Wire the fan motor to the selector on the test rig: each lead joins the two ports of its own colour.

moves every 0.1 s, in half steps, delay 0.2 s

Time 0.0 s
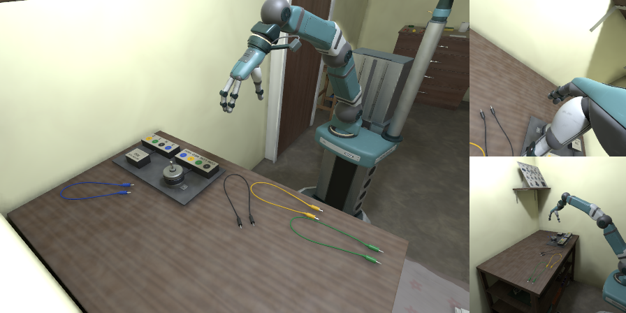C537 R504582421500600500422500437096t515488623i521606624m504606625e586569492

hold
Rm500498500
Ri498500500m500481499
Ri496500500m500456485
Ri495500500m501444462
Ri496500500m502456456
Rm502480467
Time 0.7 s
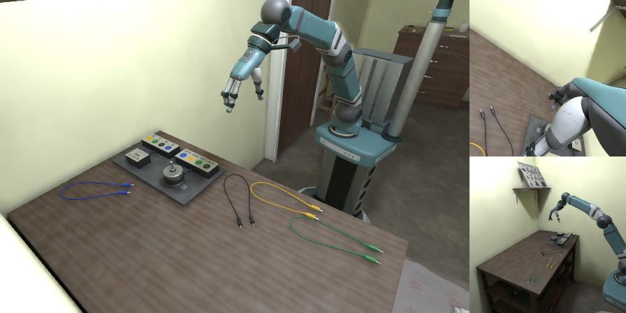C537 R504582421500600500422500437087t515488623i519605624m504575619e586570492

Rm501495485
Rm501498493
Rm500500495
R500496500
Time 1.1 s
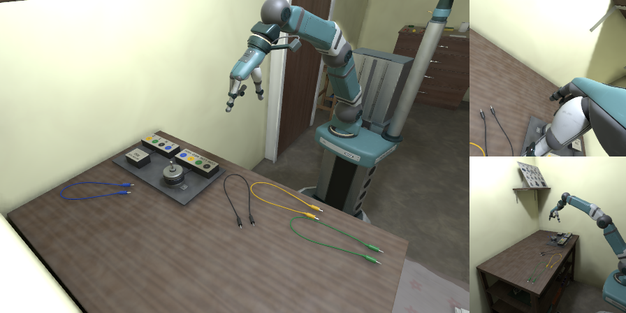C537 R504582421500600500422500437072t515488623i516605624m506544579e586570492

R500486500e500486500
R500472500e501468502
R500458500e500458500
R500448500e496460495
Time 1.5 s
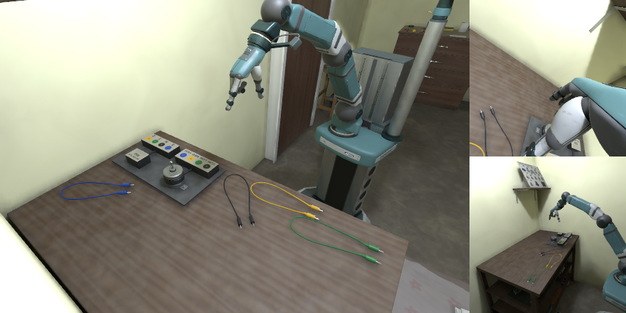C537 R504580421500600500422500437072t515488623i516605624m506544575e585569492

R500446500e493462495
R500452500e496460497
R500456500e500458500
R500458500e501456502
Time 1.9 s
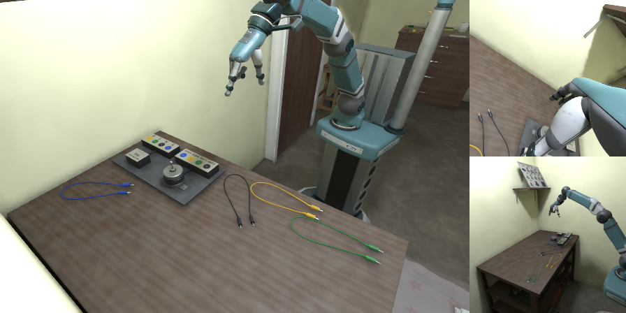C537 R504569421500600500422500437072t515488623i516605624m506544574e585561492

R500458500e501456502
R500456500e500458500
R500456500e500458500
R500458500e501456502
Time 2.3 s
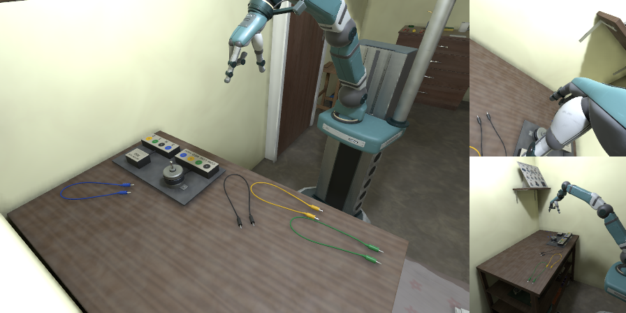C537 R504560421500600500422500437072t515488623i516605624m506544574e585552492

R500458500e501456502
R498460501e504454503
R498470501e508450507
R501484502e507466505
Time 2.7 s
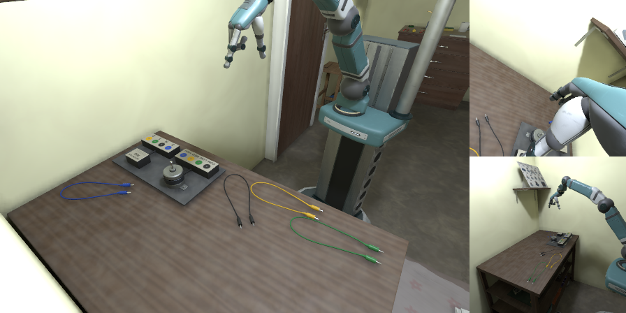C537 R504551421500600500422500437072t515488623i516605624m506544574e585543492

Re504488503
R500500500
hold
hold
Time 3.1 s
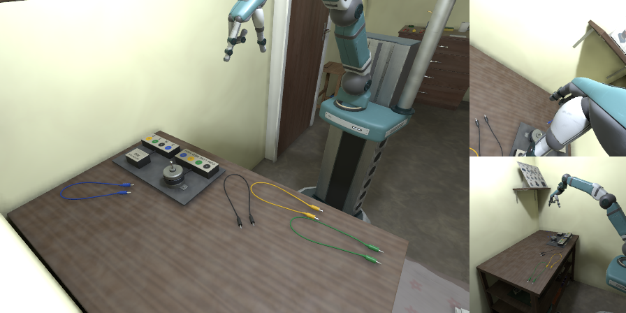C537 R504548421500600500422500437072t515488623i516605624m506544574e586536493

R502502499t500501501i500498501
R511518490503498496500t500512502i500484500
R523536478507494492500
R539558466512490488500t500514501
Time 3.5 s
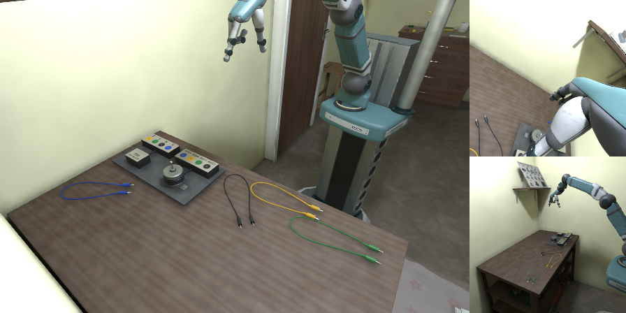C537 R504549421500600500422500437071t515488623i516604624m506544574e586536493

R551576458515488484500i500489486
R560584458516486483500i500488484
R565584460516486483500t500501497i501490485
R567584463516486483500t500505493i501491493
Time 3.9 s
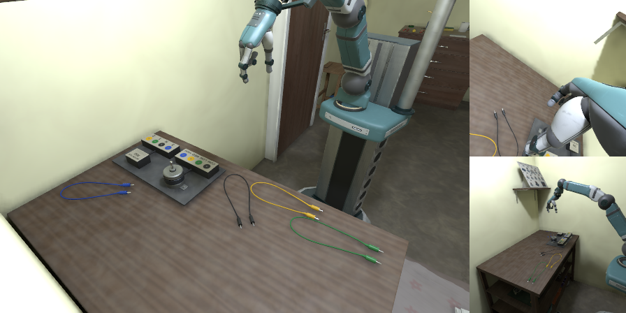C537 R513562414510599509428513432044t515504626i516583618m506544574e587537490

R570582466518488482500t500510486i500497498
R573582471518486482500t500511484i500495500
R575580477519486484500t500510487i500497500
R580580481519486484500t501509493
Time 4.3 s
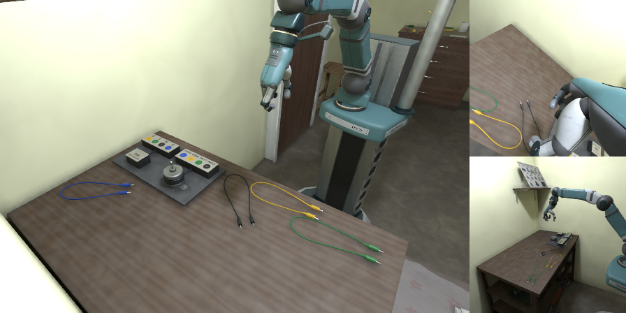C537 R528579407520595523437530428032t516512616i516574607m506544574e589538485

R580576486520486486500t500501500i501497499
R569566491516488488500t501508498i502489496m500500497
R556550495514492491500t501503500i500499500m500499500
R537532498510494493500
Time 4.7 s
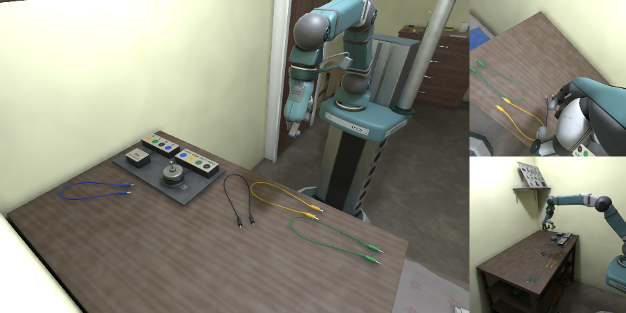C537 R544596405526589538449546427022t516520607i517570607m506544574e592539481

R521520498506496495500i499506502m500500502
R511510499
hold
R501498502500500500500
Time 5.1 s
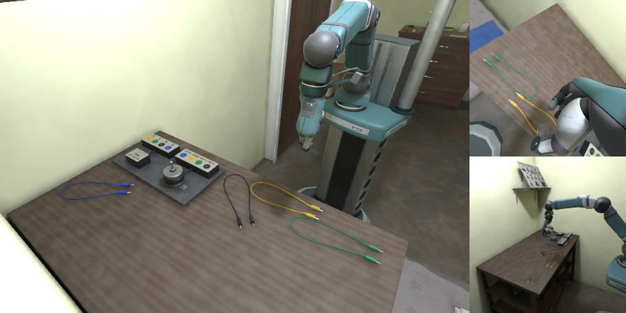C537 R551602404529585545454553429018t517524607i517570607m506543574e594539479

hold
B500500499
B500500493
B500500481
R496500502 B500500467
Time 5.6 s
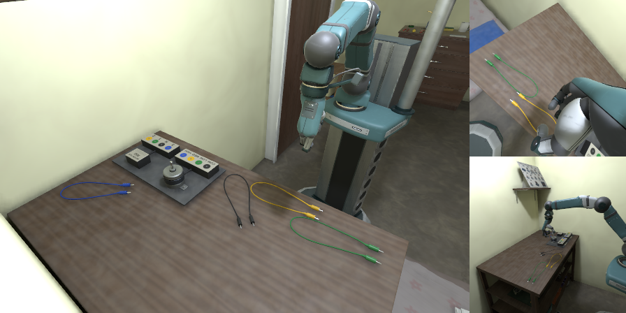C537 R551602405529585545454553429019t517523607i517570607m506544575e594539479

B500500454
B500500443
R498500501 B500500434
B500500427
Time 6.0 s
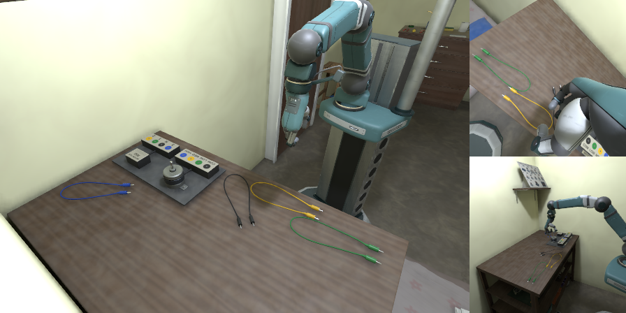C537 R541602412532585542448553433019t517523607i517570607m506544575e590539482

B500500423
B500500421
B500500423
B500500426
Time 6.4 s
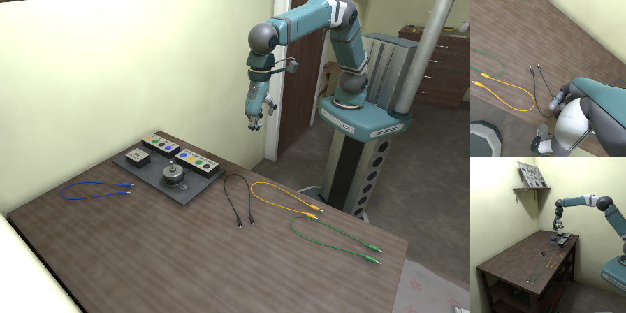C537 R518602434540585535436553445019t517523607i517570607m506544575e580539492

B500500432
B500500440
B500500451
B500500463
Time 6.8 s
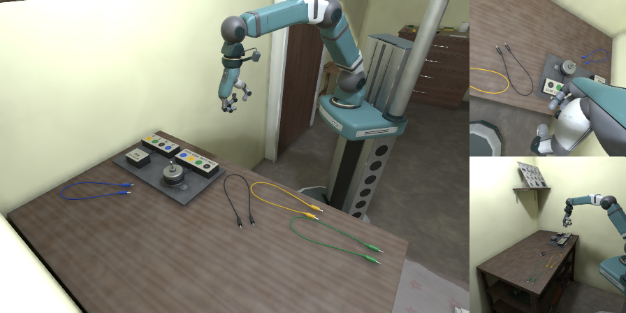C537 R499602461547585525425553460019t517523607i517570607m506544575e573539505

R502500499 B500500477
B501500490
R503498496 B507500499
B518500501
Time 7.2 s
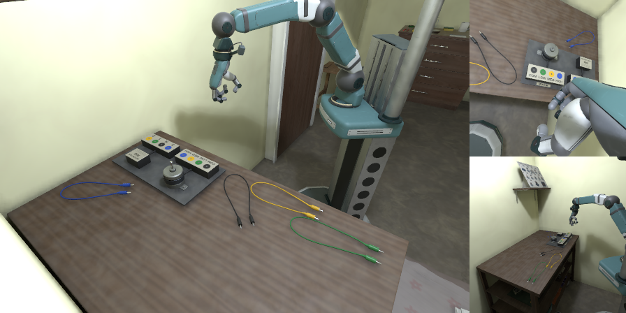C537 R492602477549585520421553469019t517523607i517570607m506544575e571539512

B531500501
B543500500
B553500500
B560500500
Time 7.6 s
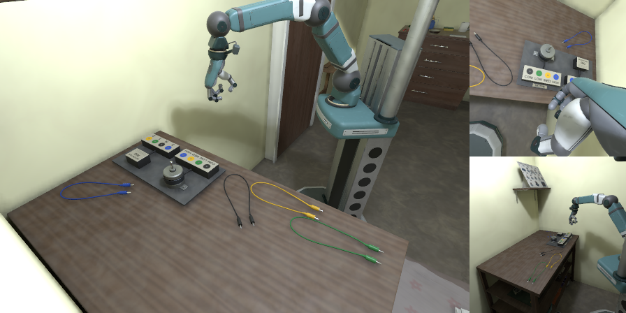C537 R486601477549585519421553469019t517523607i517570607m506544575e564539512

B565500500
R498502501 B567500500
B565500500
B559500500
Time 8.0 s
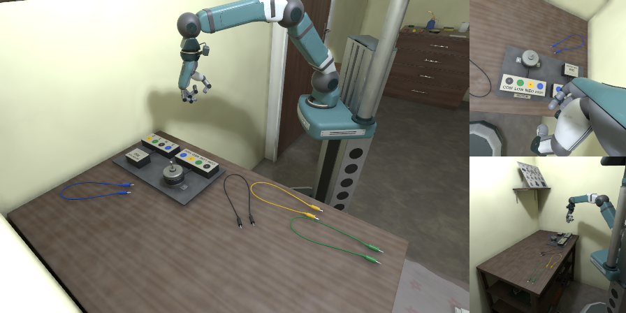C537 R462602475549585519421553469019t517523607i517570607m506544575e540539510

B553500500
B543500500
B532500500
B519500500
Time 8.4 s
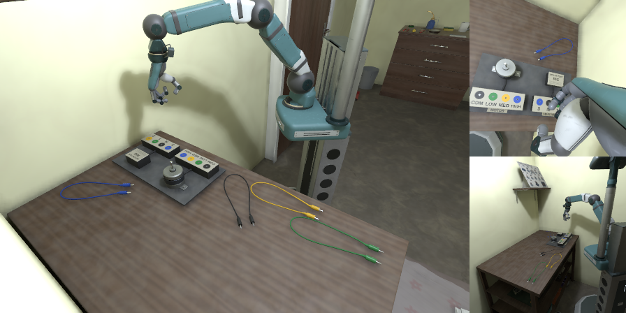C537 R436602474550585519421553469019t517523607i517570607m506544575e515539509

R504496500
hold
hold
hold
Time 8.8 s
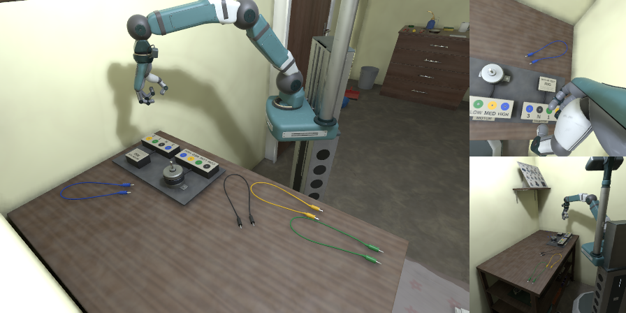C537 R427602474550585520421553469019t517523607i517570607m506544575e505539509

hold
hold
hold
R489516487498494505500t500499500i500501500
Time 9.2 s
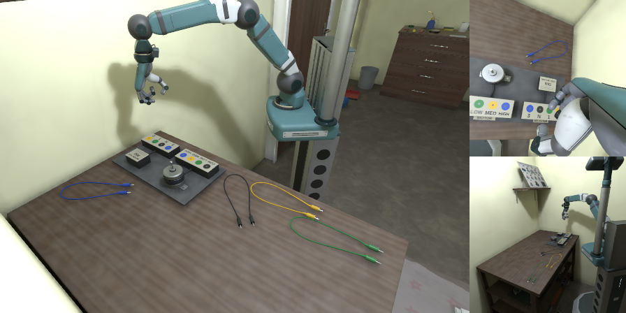C537 R427602474550585519421553469019t517523607i517570607m506544575e506539509

R478534473496486511500
R463556456495478518500
R453568445494472525500
R450576438493468528500
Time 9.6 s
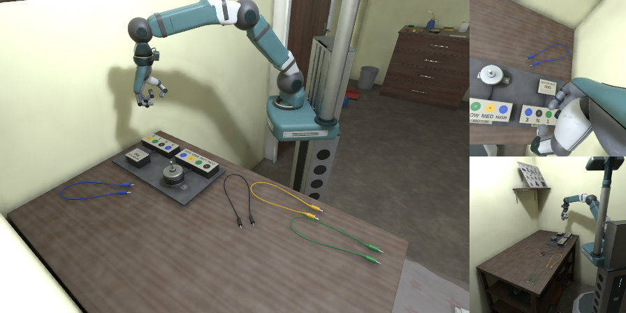C537 R425605471546587521421550465019t517523607i517571607m506544575e505540507

R450578438492470530500
R450580438492470530500
R450580438495470531500
R449580436495472531500
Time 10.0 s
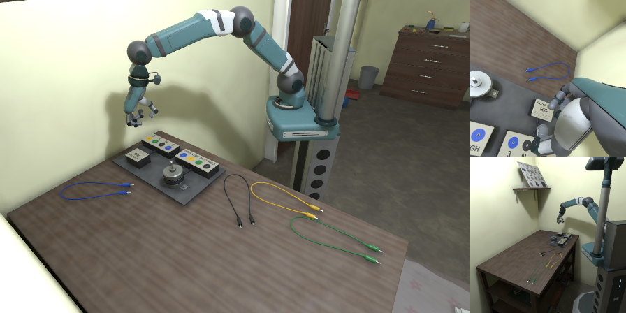C537 R414621459524594524423534446020t517523607i517571607m506544575e500546502

R449580436495472531500
R450580438496474533500
R451578439496474533500
R457566448498478528500
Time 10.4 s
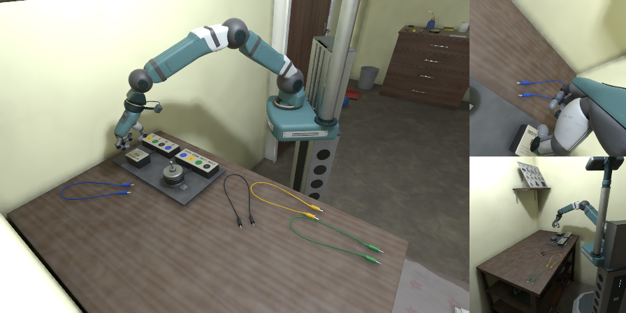C537 R402637446499597524430517430020t517523607i517571607m506544575e495554496

R467554458498484523500
R477536471499490516500
R487522482499494512500
hold
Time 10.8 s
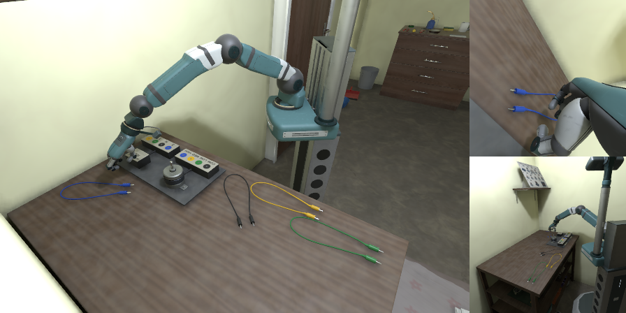C537 R393651436477595521440503420020t517523607i517571607m506544575e490565491

R499502498499498503500
hold
R500500500500500500500
R501504497
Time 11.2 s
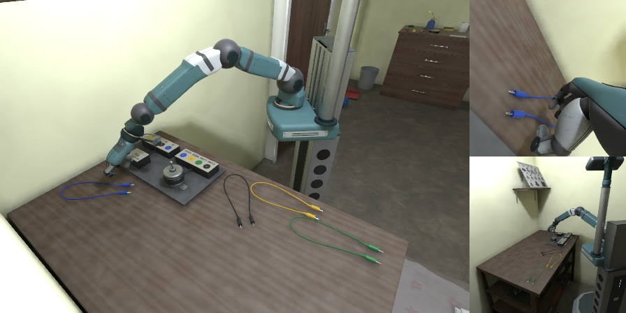C537 R391654433472594520442500418020t517523607i517571607m506544575e489568489

R502522495
R502542490502498499500
R503556488504496498500
R503556488
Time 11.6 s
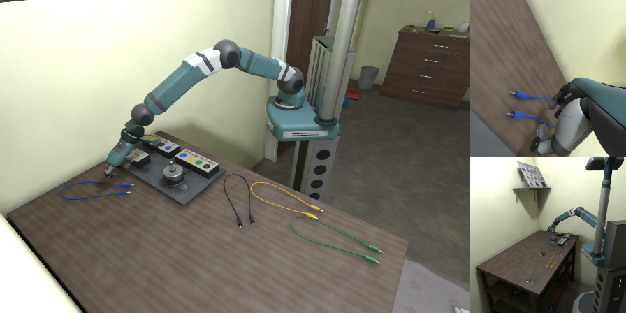C537 R391656433472594520442500418020t517523607i517571607m506544575e488569489

R501548493
R500538496500500500500
R501526497
R502516499
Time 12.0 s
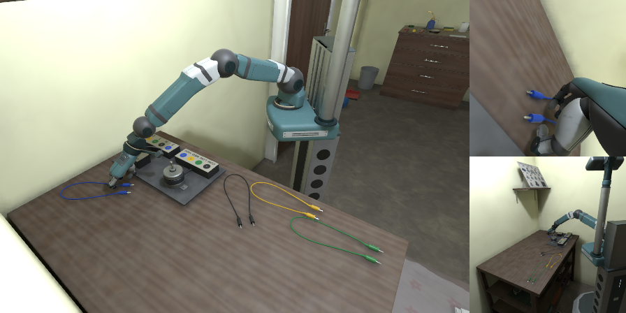C537 R391667431473594520444502417020t517523607i517571607m506544575e486576487

hold
hold
hold
Rt500505500i500495501
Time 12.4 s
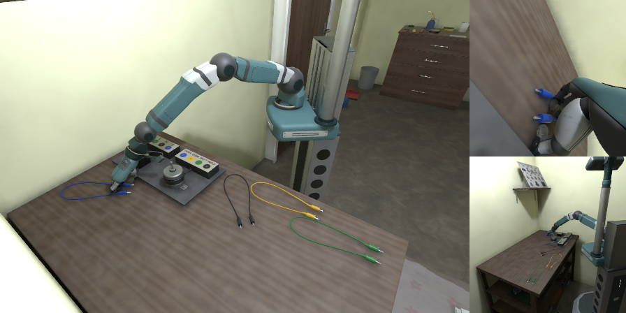C537 R391671430473594520444502417020t517523607i517571607m506544575e485578486

hold
Ri500495500
Ri501495500
Rt500501500i501495500
Rt500497500i501495500
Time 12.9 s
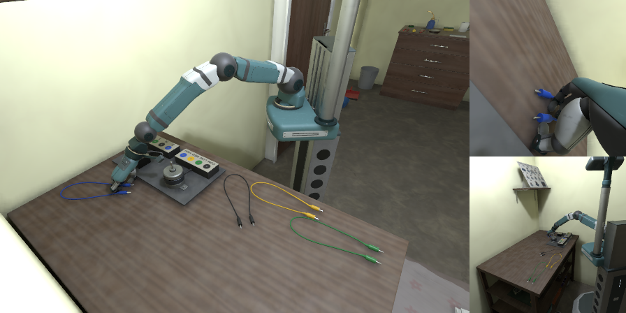C537 R391671430473594520444502417014t517527607i517567608m506544575e485578486

Ri501495500
Ri500495500
Ri500495500
Ri500495500
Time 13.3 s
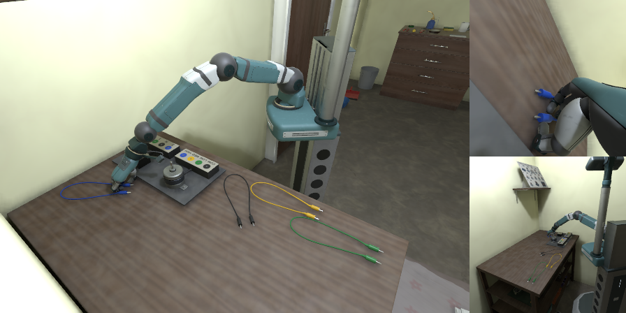C537 R391671430473594520444502417012t517526607i518562608m506544575e485578486

Ri501495500
Ri501495500
Ri501495500
Rt500502499i500499499
